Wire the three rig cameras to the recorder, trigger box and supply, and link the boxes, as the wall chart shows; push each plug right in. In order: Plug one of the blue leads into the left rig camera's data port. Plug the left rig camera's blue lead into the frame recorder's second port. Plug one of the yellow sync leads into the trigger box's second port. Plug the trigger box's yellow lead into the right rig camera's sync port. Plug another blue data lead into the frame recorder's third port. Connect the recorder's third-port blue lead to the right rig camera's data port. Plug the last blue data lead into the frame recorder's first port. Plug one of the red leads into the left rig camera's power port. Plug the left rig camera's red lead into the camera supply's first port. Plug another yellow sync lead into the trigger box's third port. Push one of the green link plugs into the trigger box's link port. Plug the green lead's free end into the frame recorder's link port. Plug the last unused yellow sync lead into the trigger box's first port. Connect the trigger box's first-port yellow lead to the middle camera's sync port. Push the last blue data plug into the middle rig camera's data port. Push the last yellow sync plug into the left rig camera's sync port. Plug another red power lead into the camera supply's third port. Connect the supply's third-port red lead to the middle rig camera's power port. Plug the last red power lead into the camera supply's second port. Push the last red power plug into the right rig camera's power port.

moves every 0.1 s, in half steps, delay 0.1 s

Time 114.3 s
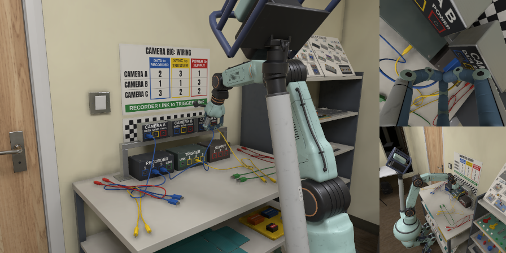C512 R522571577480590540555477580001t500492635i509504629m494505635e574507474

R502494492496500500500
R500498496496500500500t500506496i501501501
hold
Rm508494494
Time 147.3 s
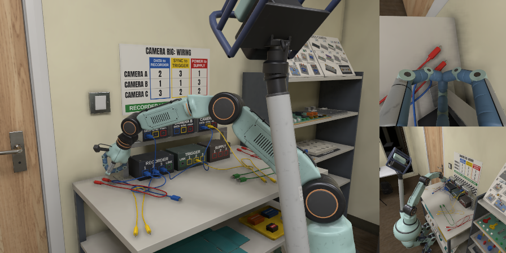C512 R419604517451583527506472596000t500492633i507504633m493504633e530532472

Rt500493500m494504500
Rm497502500
Rt500500499i501500500m499501500
Rt500501500
hold
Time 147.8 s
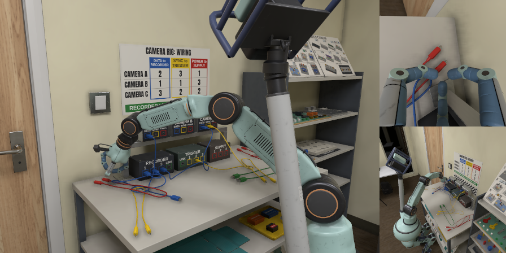C512 R419604517451583527506472596019t500483633i515509633m485509633e530532472

hold
R505490496
R505482491
R501480489500496500500
R493490492500492500500
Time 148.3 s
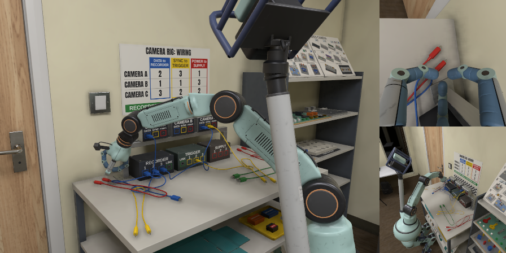C512 R419601516451583527506472596018t500483633i515509633m485509633e531531472

R489508496500492500500
R487526499501494498500
R491526500
R497520501
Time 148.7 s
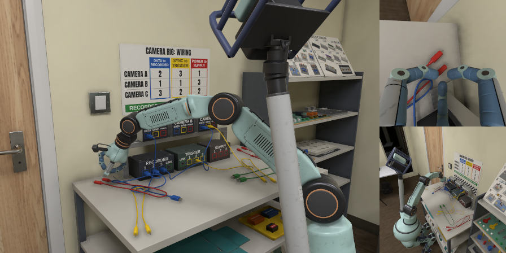C512 R417604515450583525500472596018t500483633i515509633m485509633e530533472

hold
hold
hold
R502508504500496500500
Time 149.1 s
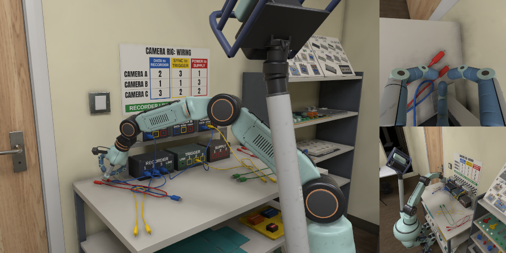C512 R417606515450583525500472596018t500483633i515509633m485509633e529534472

R505518507499494502500
R506528510499494502500
R506532510
R502524505500498500500
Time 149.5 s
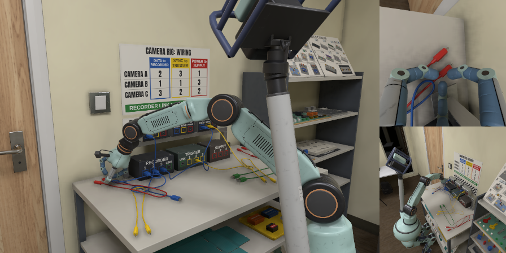C512 R418609516449583523497472596018t500483633i515509633m485509633e530534474

R501514503
hold
hold
hold
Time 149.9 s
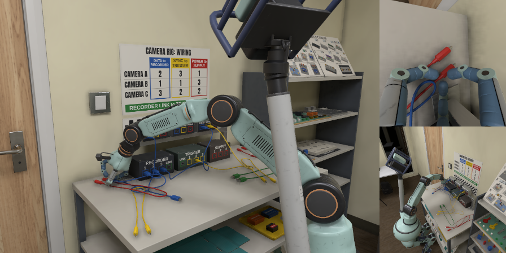C512 R418612517448583522497472596017t500483633i515509633m487509632e529535474

Rm497500501
Rt500505500i496497500m502497501
R501504498
Rt500505500i495497500m503497501
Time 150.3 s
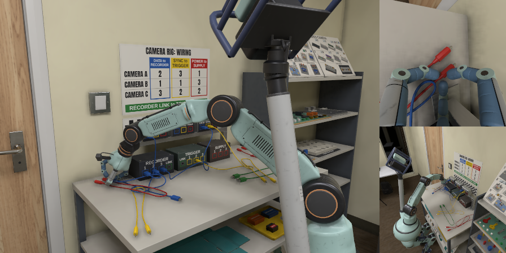C512 R418612517449583522497472596014t500486633i514508633m488508632e529535474

Rt500505500i495497500m503497500
R500506500t500505500i495498500m504497500
R500508500t500502500i495497500m501498500
Rt500499499i495497500m499499500
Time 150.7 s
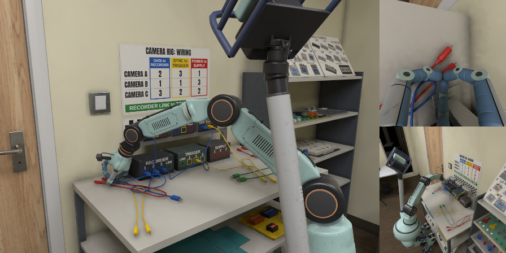C512 R419612517448583522496472596004t500490634i508505633m492507633e530534474

Ri495497500
hold
Ri495497500m499500500
R497506501i495497500
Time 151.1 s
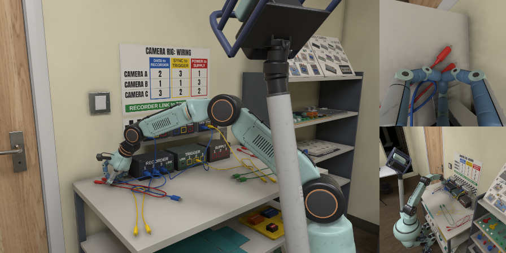C512 R419612517448583522497472596002t500489633i505503633m492506632e530534474

R497502501t500502499i498499498m501498499
R500496500t500504497i496498495m504497497
R500488500t500505497i495497495m506496496
R500476500t500504498i495498496m505497497
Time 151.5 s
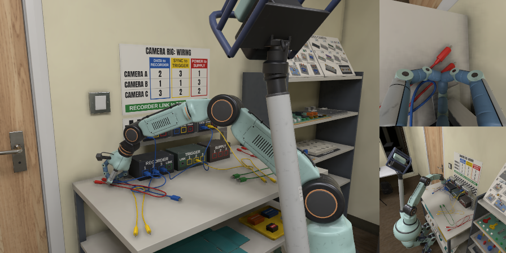C512 R419612517449583522496472596000t500490632i504502632m492505632e530534474

R500468500t500504498i495497496
R500470500t500504500i496498500m503498501
R500476500t500505500
R500484500t500505500i499500500m504498501
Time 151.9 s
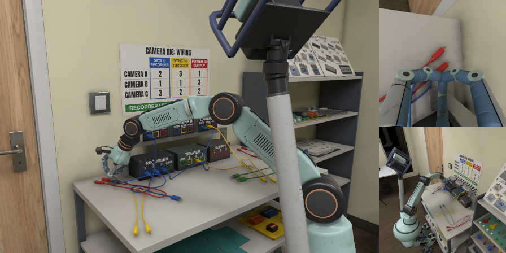C512 R419605517448583522496472596000t500491633i504502634m492504633e531533474

Rt500503498i498499497m503499498
Rt500504497i496497495m505497496
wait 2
Rt500502498i497498497m503498498
Rt500498499i502501498m499501499
Rt500492499i508504499m494504499
Rt500491499i510505499m492505499
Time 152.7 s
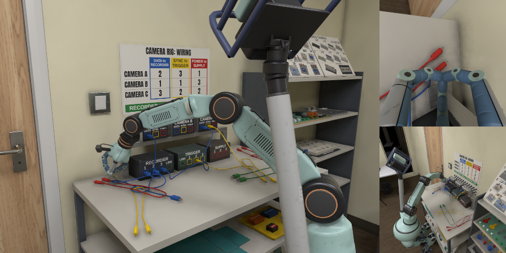C512 R419604517448583522496472596000t500492633i505504634m493504633e531532474

Rt500494500i507504500m494504500
Ri504502500
hold
hold
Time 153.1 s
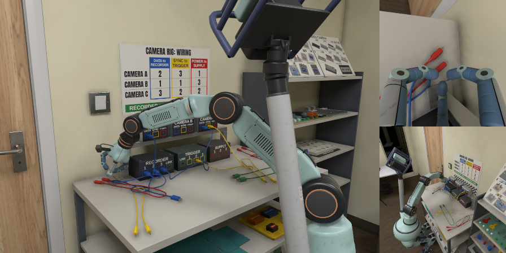C512 R419604517448583522496472596018t500483633i515509632m485509632e531532474

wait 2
R503490495
R505482491
R501482489500502500500
R494490490500504500500
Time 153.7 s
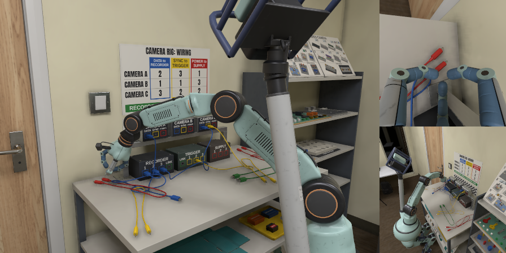C512 R419602516448583522497472596018t500483633i515509632m485509632e532531473

R487508495500504500500
R487524499500504500500
R490526501
R497518501
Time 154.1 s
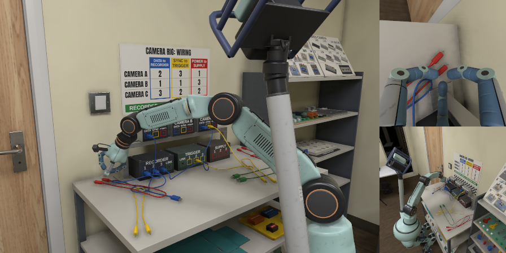C512 R417603515449583524499472596018t500483633i515509632m485509632e530533472

R502510501
hold
hold
hold
R501506503500498500500
